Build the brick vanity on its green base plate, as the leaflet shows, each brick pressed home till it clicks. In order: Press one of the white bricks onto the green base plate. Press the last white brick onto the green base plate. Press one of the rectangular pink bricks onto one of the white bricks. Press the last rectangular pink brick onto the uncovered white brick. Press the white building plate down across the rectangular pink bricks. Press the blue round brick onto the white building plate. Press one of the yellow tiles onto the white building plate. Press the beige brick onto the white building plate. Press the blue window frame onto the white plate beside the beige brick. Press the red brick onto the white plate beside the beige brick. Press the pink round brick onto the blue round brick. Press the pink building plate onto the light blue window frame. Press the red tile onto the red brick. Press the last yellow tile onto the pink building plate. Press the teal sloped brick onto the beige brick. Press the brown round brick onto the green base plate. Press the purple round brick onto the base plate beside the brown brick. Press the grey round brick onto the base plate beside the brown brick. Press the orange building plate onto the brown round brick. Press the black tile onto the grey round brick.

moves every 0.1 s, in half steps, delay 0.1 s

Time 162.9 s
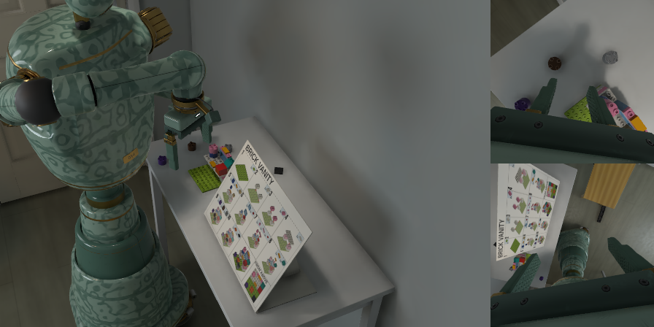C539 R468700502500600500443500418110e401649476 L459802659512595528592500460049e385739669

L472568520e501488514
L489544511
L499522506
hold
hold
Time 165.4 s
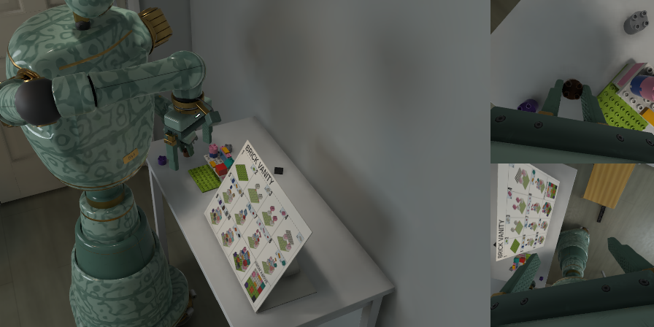C539 R468700502500600500443500418110e401649476 L450815647518595525581500442030e383737669

L522486394498546500500
L548490412498542500500
L573500452498536500500
L579512493500526500500e571538514
L556522507500516500500
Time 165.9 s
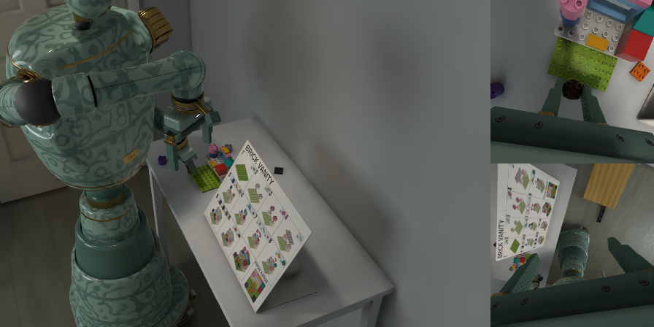C539 R468700502500600500443500418110e401649476 L459813622527595517553500415030e392748662

L524524506498508500500
L504516502
hold
hold
hold
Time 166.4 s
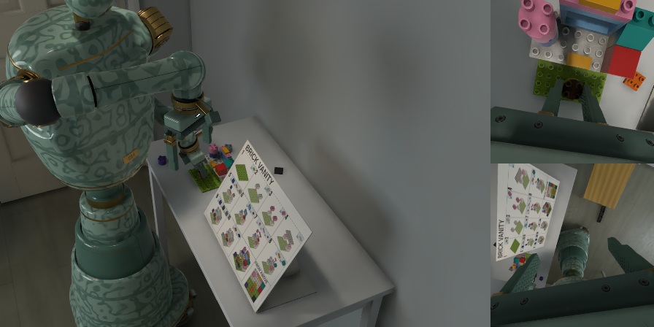C539 R468700502500600500443500418110e401649476 L466818623528595514546499411030e400751665

L500508502
L500516502502498500500
L500516502
L500512502
L498510500
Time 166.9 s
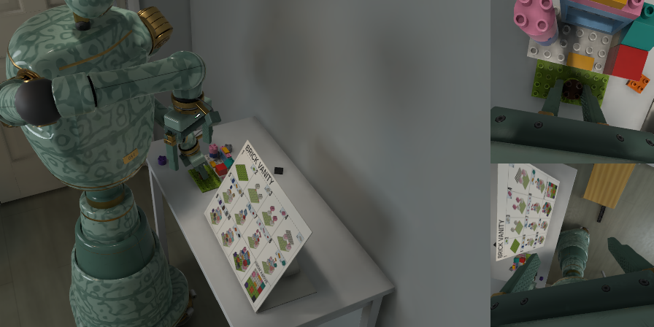C539 R468700502500600500443500418110e401649476 L466820624528595515547500412030e401751665

L498512500
L498516500
L498516500498500502500
L498516500
L498514500
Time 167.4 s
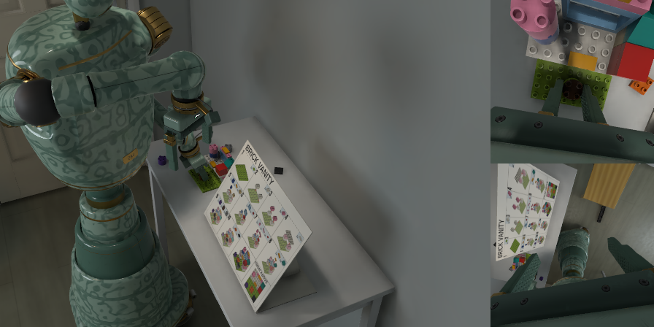C539 R468700502500600500443500418110e401649476 L466822624528595515547500412030e401751665

L498508500
L498502500
L498500500
hold
hold
L500500500500500502511
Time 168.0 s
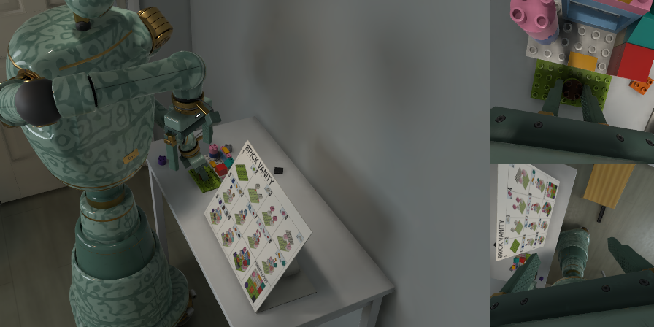C539 R469700502500600500443500418110e401649476 L466822624528595515547500412030e401751665

hold
hold
hold
L498496500
L500484500
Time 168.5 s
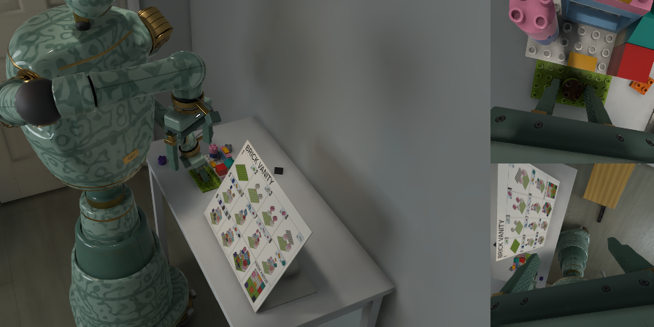C539 R469700502500600500443500418110e401649476 L466822624527595515547500412041e401751664

L500472498500502500500e497494506
L494462497500520502500e503486528
L486456495498542504500e515476554
L474468494497564510500e535468576
L467484491499578512500e558462588
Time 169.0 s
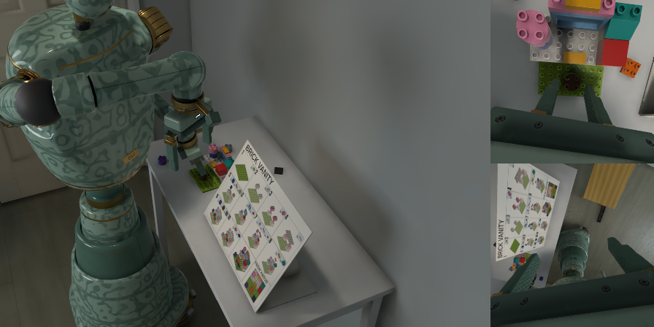C539 R468701502500600500443500418110e401649476 L464813623528596508527500404041e402748670

L463496491501586514500e577462583
L463500493501586514509e586464570
L462502495503588514500e589468554
L464502499505588514500e591472540
L466502503507586513500e588476526
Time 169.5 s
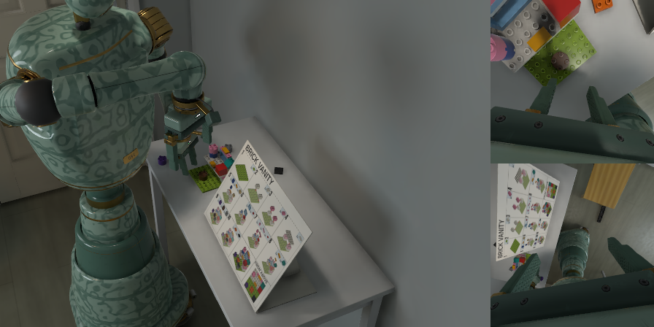C539 R469700502500600500443500418110e401649476 L455812620515598492451500413050e421739689

L465502507509586511500e581480515
L465502511511586509500e572484509
L466500517511588507500e562488504
L466500525512588505500e550488503
L463500535512580503500e538482505
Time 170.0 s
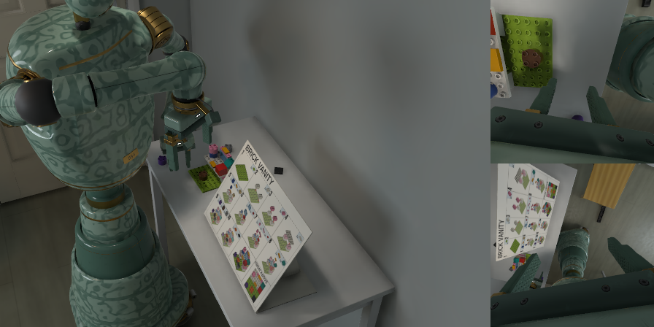C539 R469701502500600500443500418110e401649476 L445812623502600495403501476050e441734694

L450500560508552501500
L438500583504522500500
L436506589
L445514579
L467522549
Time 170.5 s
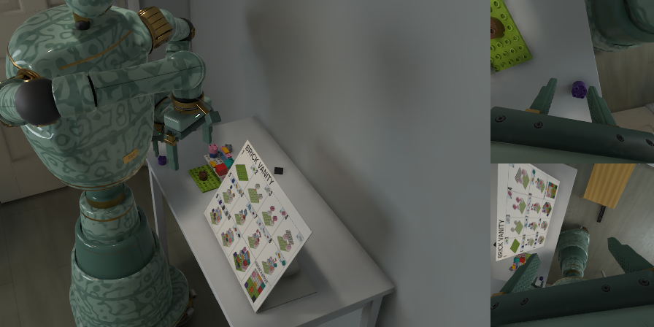C539 R468700502500600500443500418110e401649476 L431813641500600500400500508050e446722700

L486524521
L495514506
L500504502
hold
hold
L500504498
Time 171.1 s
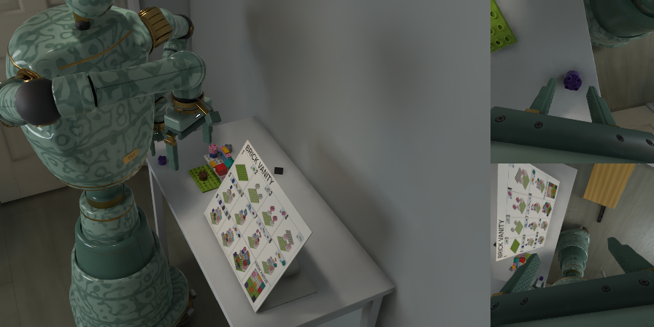C539 R469700502500600500443500418110e401649476 L428817646500600500400500508050e445720702

L500512498
L498522498
L498526500500498500500
L500522500
L500514500
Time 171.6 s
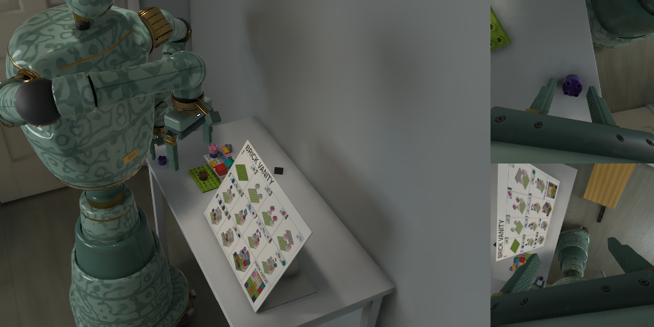C539 R469700502500600500443500418110e401649476 L428822646500600500400500507050e443722701

L500508500
L498502500500500500460
L498500500500500500460
L500500500500500500460
L500500500500500500490
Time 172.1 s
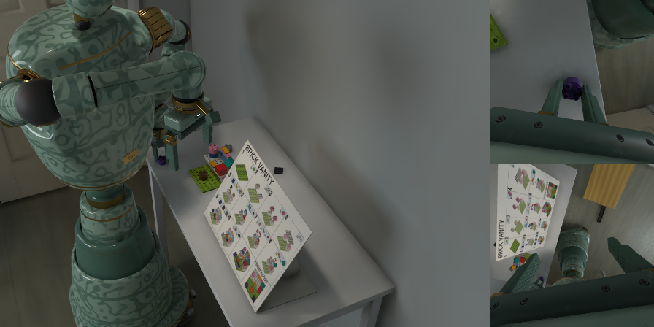C539 R468700502500600500443500418110e401649476 L428824645500600500400500507030e442724700

L500496500500500500490
L500486500500498500490
L502476498500492500500
L511470487500470500500
L520470474500446500500
L525474466500428500500
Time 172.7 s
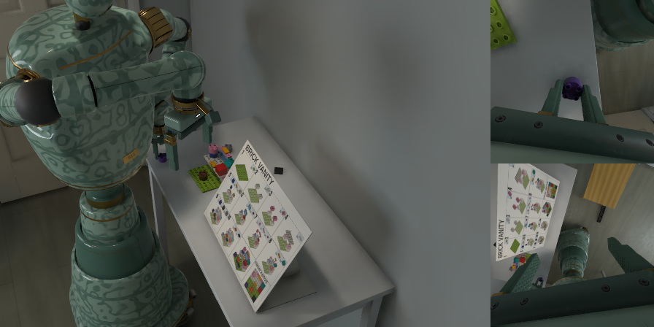C539 R469700502500600500443500418110e401649476 L429819644500600500400500497030e442722701

L527478464500420498500
L529482465500416498500
L531486467500416500500
L533488469500416500500e447530483
L537488473500416498500e448530479
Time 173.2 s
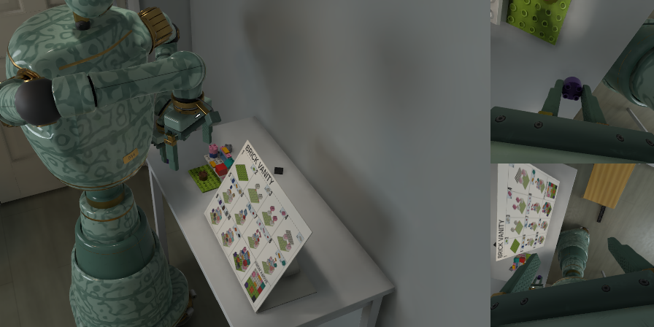C539 R468700502500600500443500418110e401649476 L436813635500600500428500430030e431726700

L540492482500416498500
L543494488500416500500
L549496496500416500500
L550500501500416498500
L550508503502424498500
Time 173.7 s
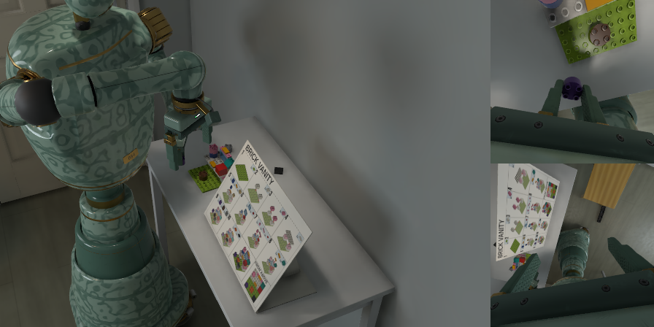C539 R468700502500600500443500418110e401649476 L448811631499600499499499400030e417734693

L544514504502436498500
L528520503500458498500
L512524501500480498500
L502516500
L498504500500500500500
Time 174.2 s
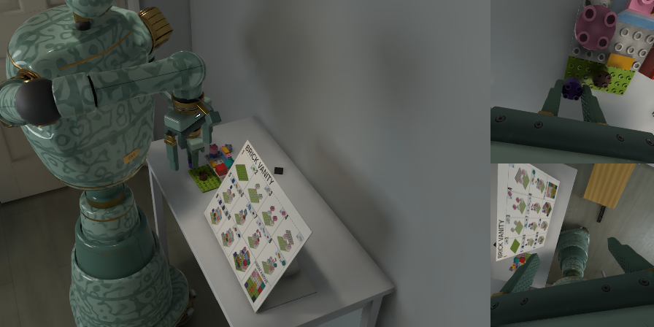C539 R469700502500600500443500418110e401649476 L457815632500600500546500411030e411741685

hold
hold
L502514500
L504528500498500502500
L502524500
